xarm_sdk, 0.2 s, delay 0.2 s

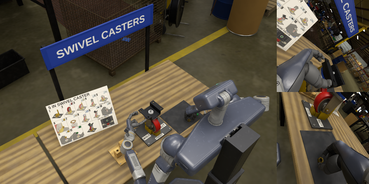R 341 -256 19, 1 0 -100, 74 67 1, 8, tips 15 31 125, 15 64 126, 6 43 74, -10 40 66, -21 39 60. L 471 98 204, 3 -100 0, -100 -3 10, 70, tips 15 -4 124, 24 -89 126, 7 -89 125, -10 -40 66, -21 -39 59. Base. Camera -310 731 1472, 55 -43 -72, -63 -78 -1
right.set_servo_cartesian([340.6, -255.6, 18.5, 179.7, 0.3, 132.1])
right.set_gripper_position(67)
right.move_thumb(15.3, 31.3, 124.6)
right.move_index(15.3, 64.3, 126.2)
right.move_middle(6.3, 43.4, 74.0)
right.move_ring(-10.0, 39.9, 66.3)
right.move_little(-21.3, 39.1, 59.9)
left.set_servo_cartesian([470.7, 97.5, 203.9, 92.9, -84.5, -1.4])
left.set_gripper_position(619)
left.move_thumb(15.3, -3.9, 124.3)
left.move_index(23.9, -88.9, 125.7)
left.move_middle(6.6, -88.9, 125.5)
left.move_ring(-9.7, -39.9, 66.1)
left.move_little(-21.1, -38.6, 59.2)
base.move(0.0, 0.0, 0.0)

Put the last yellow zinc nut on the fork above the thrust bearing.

right.set_servo_cartesian([339.9, -256.7, 17.0, 179.9, 0.3, 132.1])
right.set_gripper_position(0)
right.move_thumb(16.3, 42.1, 121.0)
right.move_index(17.2, 50.3, 121.6)
right.move_middle(6.3, 43.4, 71.0)
right.move_ring(-10.0, 39.9, 63.3)
right.move_little(-21.3, 39.1, 56.9)
left.set_servo_cartesian([470.8, 97.1, 204.0, 93.2, -84.5, -1.7])
left.set_gripper_position(616)
left.move_thumb(15.4, -4.7, 124.3)
left.move_index(23.8, -88.8, 125.6)
left.move_middle(6.5, -88.5, 125.3)
left.move_ring(-9.8, -40.6, 65.7)
left.move_little(-20.8, -38.6, 59.3)
base.move(-0.1, -0.1, 0.0)
